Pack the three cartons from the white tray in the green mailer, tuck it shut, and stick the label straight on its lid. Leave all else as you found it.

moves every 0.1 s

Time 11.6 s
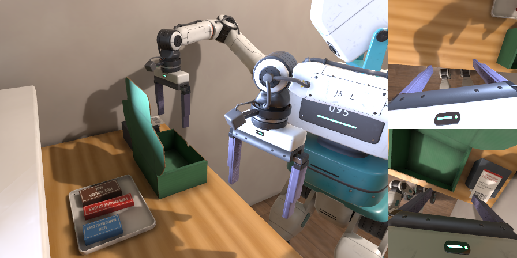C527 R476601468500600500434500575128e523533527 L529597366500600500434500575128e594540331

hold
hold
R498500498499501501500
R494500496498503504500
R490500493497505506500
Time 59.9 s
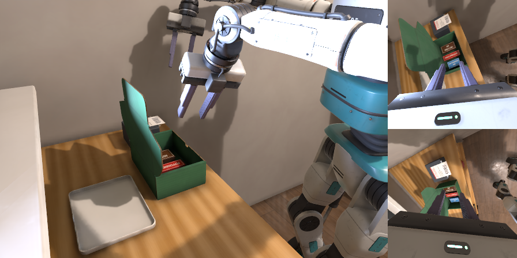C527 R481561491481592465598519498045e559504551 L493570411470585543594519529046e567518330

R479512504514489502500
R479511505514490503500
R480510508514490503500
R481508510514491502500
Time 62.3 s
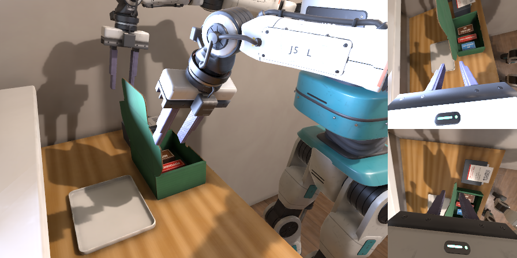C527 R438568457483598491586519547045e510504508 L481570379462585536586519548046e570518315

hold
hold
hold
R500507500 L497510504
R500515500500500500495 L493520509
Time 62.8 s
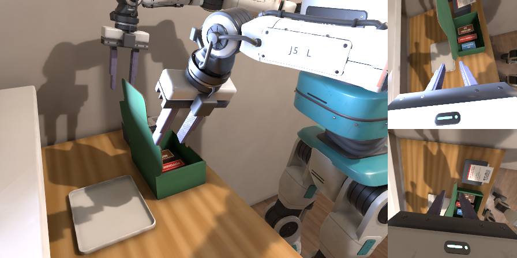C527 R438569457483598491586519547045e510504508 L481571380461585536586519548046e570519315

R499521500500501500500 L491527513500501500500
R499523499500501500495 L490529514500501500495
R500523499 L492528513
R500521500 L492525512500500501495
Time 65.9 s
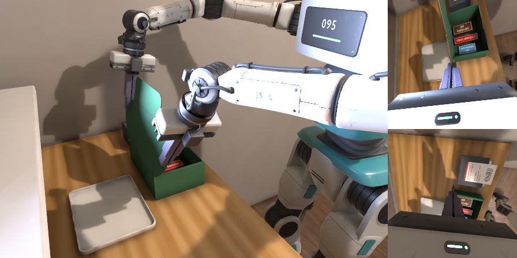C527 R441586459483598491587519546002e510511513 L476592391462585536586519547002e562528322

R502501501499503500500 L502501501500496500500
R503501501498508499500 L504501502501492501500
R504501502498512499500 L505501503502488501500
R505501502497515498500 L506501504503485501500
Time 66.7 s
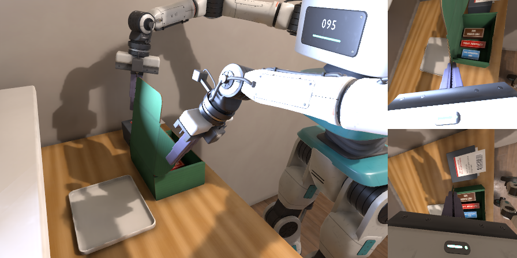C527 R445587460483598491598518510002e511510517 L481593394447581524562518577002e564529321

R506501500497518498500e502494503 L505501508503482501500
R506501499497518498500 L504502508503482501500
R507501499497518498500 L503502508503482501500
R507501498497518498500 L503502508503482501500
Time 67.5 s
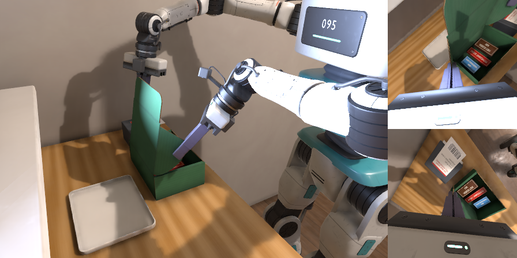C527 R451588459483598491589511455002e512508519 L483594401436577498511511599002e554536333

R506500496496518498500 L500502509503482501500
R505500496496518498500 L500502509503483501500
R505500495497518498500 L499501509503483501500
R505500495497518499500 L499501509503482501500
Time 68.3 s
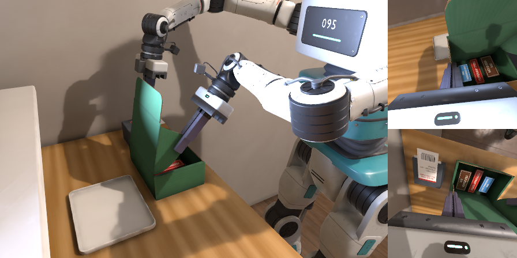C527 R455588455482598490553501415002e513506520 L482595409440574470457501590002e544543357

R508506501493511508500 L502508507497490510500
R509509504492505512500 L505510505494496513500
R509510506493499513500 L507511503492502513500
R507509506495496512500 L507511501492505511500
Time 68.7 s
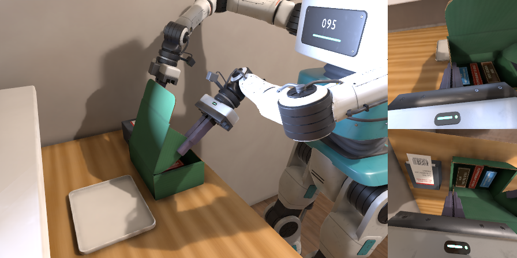C527 R459592457464592481545499411002e518507532 L484598411430559461450499587002e544548364

R505507505497495509500 L505509499493505508500
R503505503499496506528 L503506499495504505500
L502503500
R501501501500499500500 Le499498501
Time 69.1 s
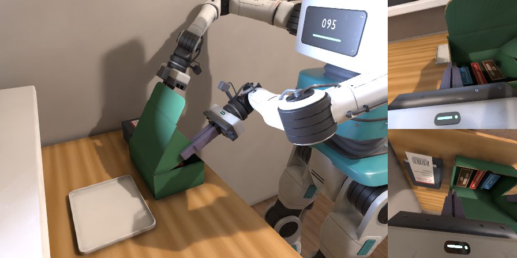C527 R460594458456586476550502413014e521509537 L486601411423550461455502589002e545550365

L500501500
L500501500500500500500
hold
hold
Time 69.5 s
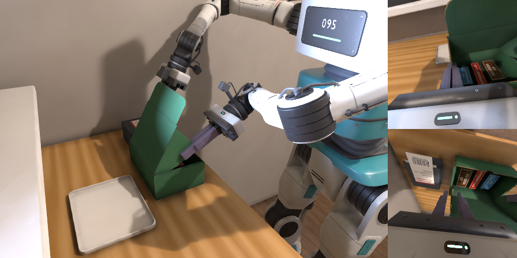C527 R461594458456586476550501414030e521509538 L486601411423550460455502589002e545550365

R505490502e504492503
R510479505
R515470508502498500500
R518464510504495499500
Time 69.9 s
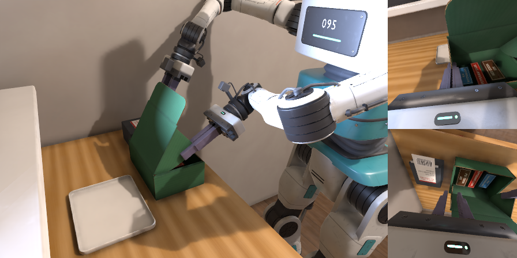C527 R465586460456587476551503414030e525505541 L486601411423550460455502589002e545550365

R517461508507491498500
R514462505510487497500
R510466500510484497500
R506470497510484496500e498481489
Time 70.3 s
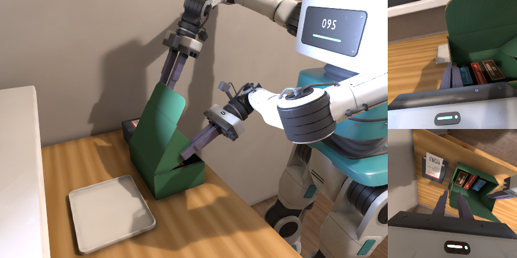C527 R471569462463591480566511426030e529499543 L486601411423550460455502589002e545550365

R502473495510484496500
R499475493509484497500
R497478491508484496500
R496479490508484496500
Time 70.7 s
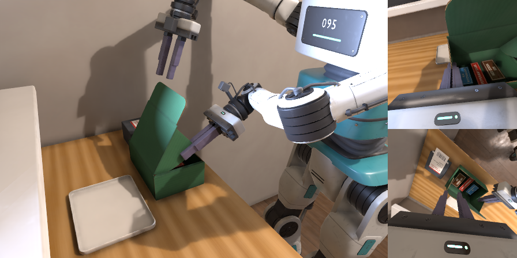C527 R471558460472595484583515446030e526492536 L486601411423550460455502589002e545550365

R494481489508484496500
R493482488507484496500
R491483486507483496500
R490484485507483496538
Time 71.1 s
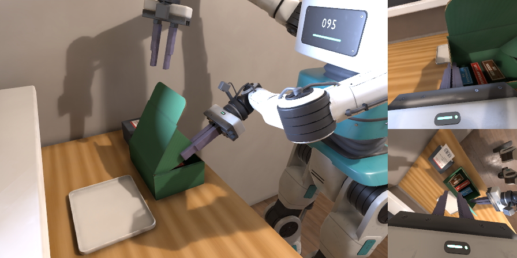C527 R468550454482598490595514471030e521488524 L486601411423550460455502589002e545550365

R490485484506483496500
R489487483506484496500
R487490480505484495500
R486493476505483495500
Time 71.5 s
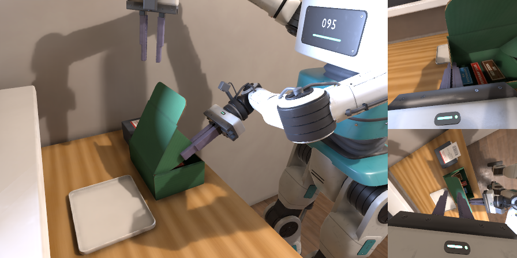C527 R463544446492600495600508497030e516487507 L486601411423550460455502589002e545550365

R487502471504483495500
R488512468504483495500
R491520470504483495500
R496525475503483495500
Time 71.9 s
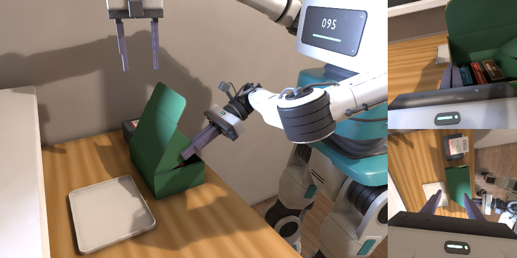C527 R459548433501600500597498523068e513494482 L486601411423550460455502589002e545550365

R503530485502483495500
R508533493502484495500
R513530501502489496500
R516524506501493497500
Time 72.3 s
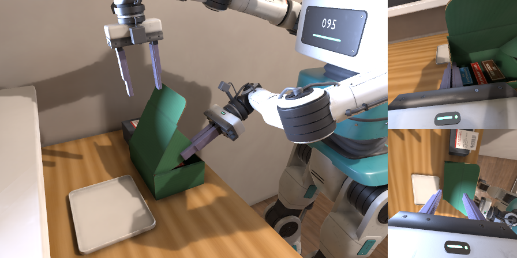C527 R463562429509599505589490544068e511501476 L486601411423550460455502589002e545550365

R517518510
R518514510e497495530
R518513510e498496526
R517515509e499499522
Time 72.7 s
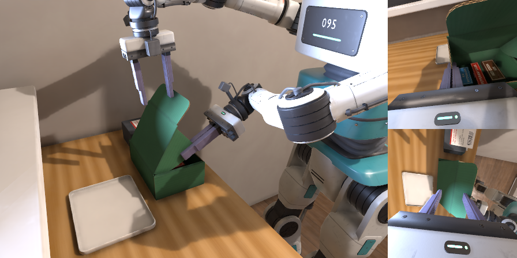C527 R469568433509599505588489547067e510500489 L486601411423549461456502590002e545550365

R514518508 L499500499
R512521506
R507524504
R502525502
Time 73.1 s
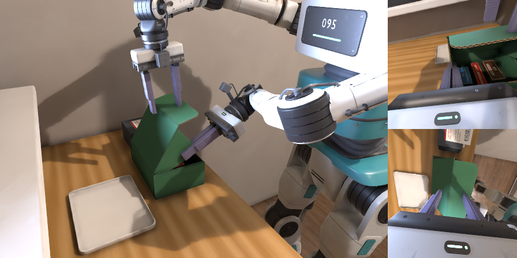C527 R475576435509599505588489547067e509502495 L486601412422549461456502590002e545550365

R497526499
R493525497500499500495
R490522496
R490518495 L499499499500499499528
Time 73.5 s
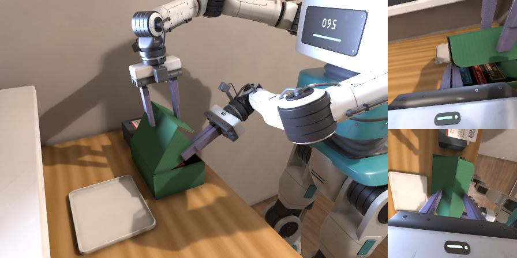C527 R473586434510599505587488547068e508508492 L486601411423550461456501590002e545550365

R493512497
hold
R497502499500500501496
hold
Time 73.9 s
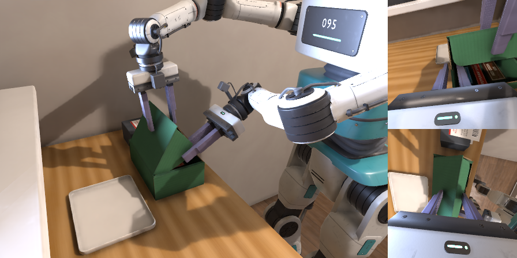C527 R471589433510599506587488547060e508510490 L486601411423550461455502589030e545549365

R498501500500500500497 L500500500
hold
hold
L508495504
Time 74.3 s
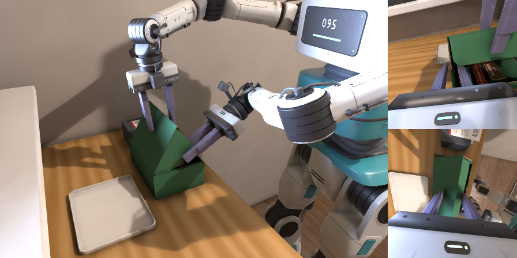C527 R471589433510599505587488547057e508510490 L486601411423550461455502589030e545549365

R499502501500500501500 L517489507
R501504502498500504500 L524483504
R503506503497500506500 L526479495e498492494
R504508504496500508500 L523476481e494473483
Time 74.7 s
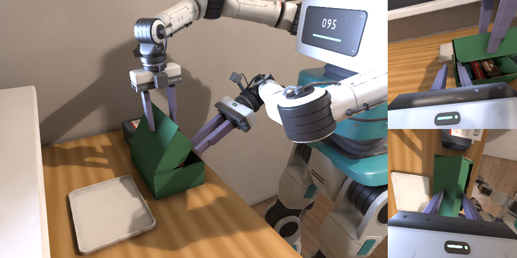C527 R472590434505600503588494548058e508508494 L495594412423551461456502590031e544548364

R506511504495500510500 L520476469e492455478
R506512505495500510500 L515482471e495459480
R506513505495500510500 L510488479e499474487
R506514505495500510500 L505495489
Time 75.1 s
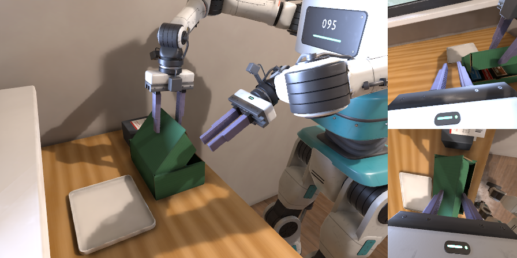C527 R474593435491600495588510547057e509507506 L502586402423550461456501590030e542532356

R506515505495500510500e504497519 L501499496
R506516505495500510500
R506517505495500509500
R505518505495500508500
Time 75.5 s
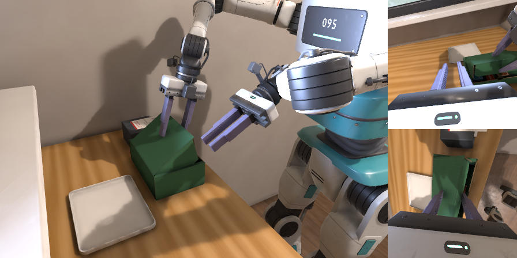C527 R477599437475596487584529546058e511506514 L503585400423550461455502589030e542532355

R505517504496500507513
R505512504501500500500
R505506504505500492524
R504503504506500489500
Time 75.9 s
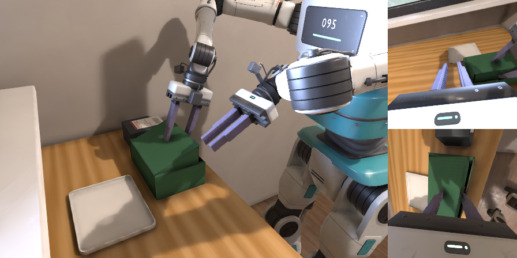C527 R480604438472595485583532545066e511508516 L503585400423550461455502589030e542532355

R505502504506500489527
R507501503506500490500
R507501503505500491509
R508504504504500492500
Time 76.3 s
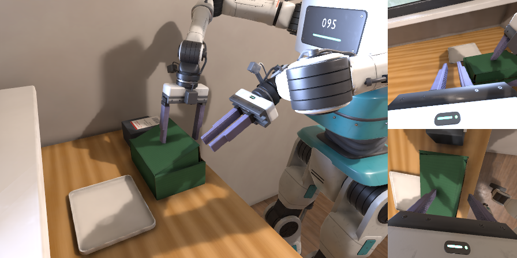C527 R483604440487599493587515547103e510508512 L503585400423550461455502589030e542532355

R507505505503500494503
R507509504
R506512504
R504513503501501499500e499502496
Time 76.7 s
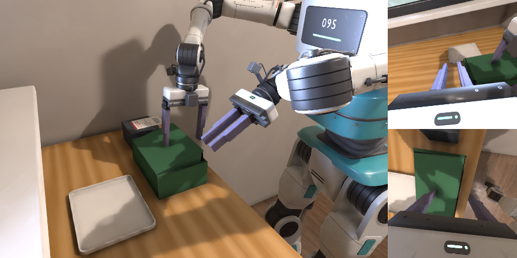C527 R486607441492600495587510548106e509510511 L503585400423550461455502589030e542532355

R502512502
R501510502501500499500
R500509502
R500507501
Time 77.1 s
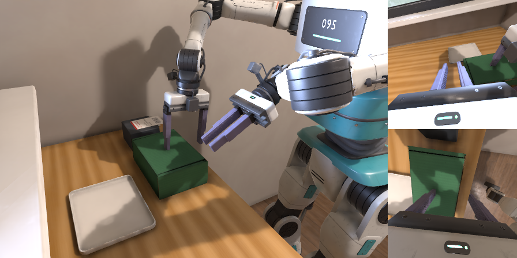C527 R486611441492600495588509547106e509511510 L503585400423550461455502589030e542532355

hold
hold
hold
R500493501
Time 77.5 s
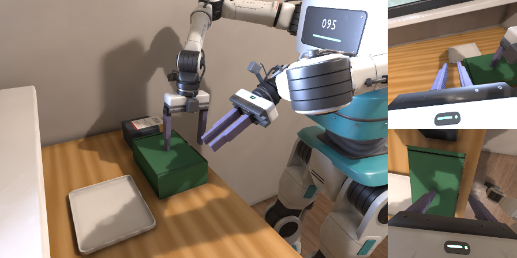C527 R486611441492600495588509547106e509511510 L503585400423550461455502589030e542532355

R500482501
R499470500
R499465500
R499470500
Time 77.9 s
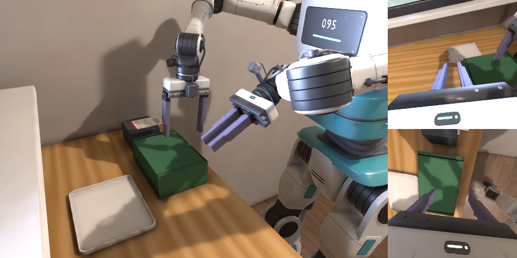C527 R486600442492600496588509547106e511506512 L503585400423550461455502589030e542532355

R500480500
R500490500
hold
hold
hold
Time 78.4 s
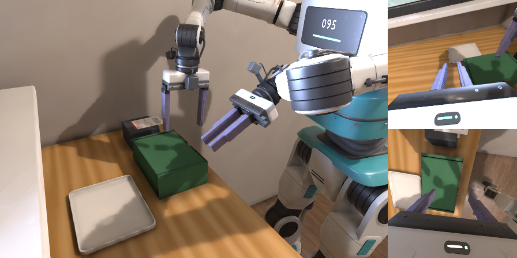C527 R486594442493600496588508547106e511503513 L503585400423550461455502589030e542532355

B499500499
B490500491
B475500479
R502498502 B463501469
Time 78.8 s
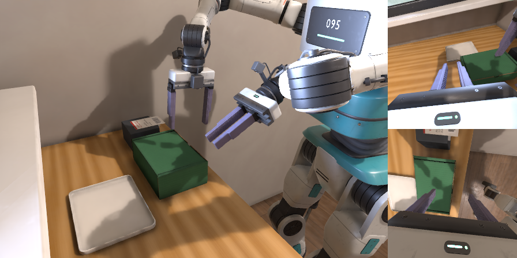C527 R493595449493600496590508544106e518504517 L507586406422551464459502591030e545532358

B460501467
B469501474
B485501487
R498502498 L497502499500500500500
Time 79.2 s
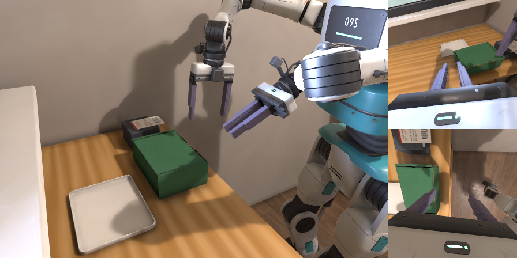C527 R505594459492600496592509538106e538503527 L517585416419550469465502594030e552532367

hold
hold
hold
hold
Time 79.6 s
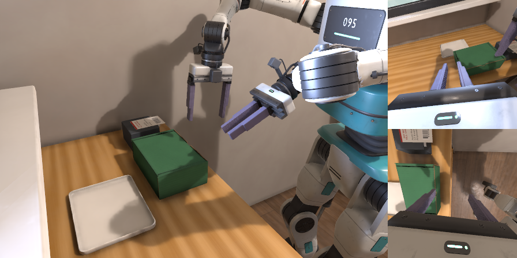C527 R504594458492600497592508538106e537503527 L516585415419550469465502594030e551532367

hold
R494502506499499503495 L494501499499502497500e499487496
R486503513497499506500 L489502498497505494500e499476494
R479503520494498509495 L483504497496508490500
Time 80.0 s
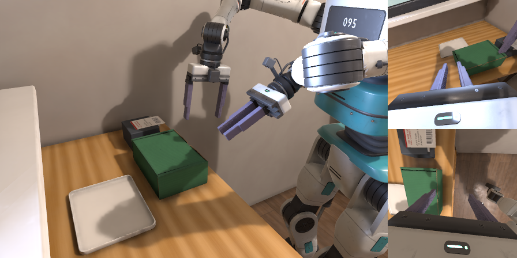C527 R500595462486599493591515539106e538504530 L513586415421554471470507595030e551527365

R474504525493498511500 L480505497495510487500
R472504528493498513495 L480504497495511487500
R473503530493497514500 L481504498495513487500
R474504530493497515495 L482504498496514487500
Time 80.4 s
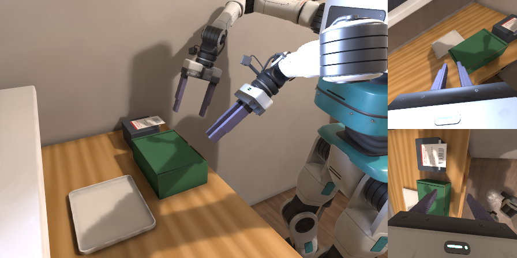C527 R488597475467593482584538539095e546508546 L504588414429568480490519598030e553520357

R474504531493498515495 L483504498496514487500
R474505532493498515500 L484504498496514488500
R474506531493497515495e524514525 L485504498497515489500
R472508529494497514500e518512517 L486503498497515489500
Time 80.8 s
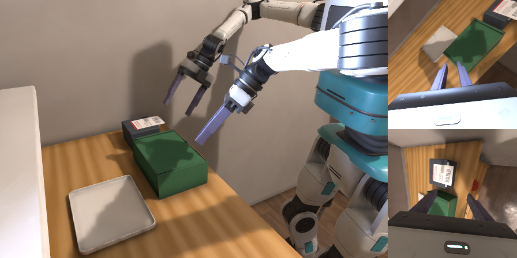C527 R477599488448580470571560537091e557515559 L497590413439579491516523596030e556516350

R471508525494498513500e511513510 L486503498497515489500
R475510517495499511495 L487503499498516490500
R480509510497500509500 L488502499499517491500
R489505504498500505495 L489503499499517491500
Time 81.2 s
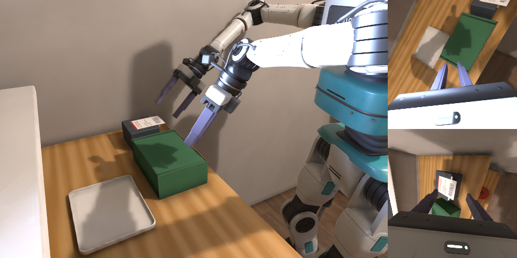C527 R467603495438570465561572534090e560521561 L492591412451587502542522588030e558514346

L490503499500517492500
R500499500500500500500 L491503500500518492500
R500500500500500500495 L490502499501518493500
L489502499501518493500
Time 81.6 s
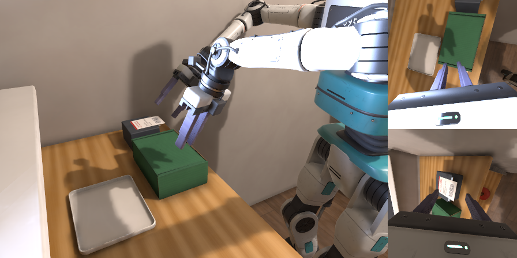C527 R466603495437569464560572534085e560521562 L487592412464592514566514574030e558516345

R500500500500500500495 L488502499502518494500
L486502499503518495500
R500500500500500500495 L483503498503517495500
L481503497502514496500
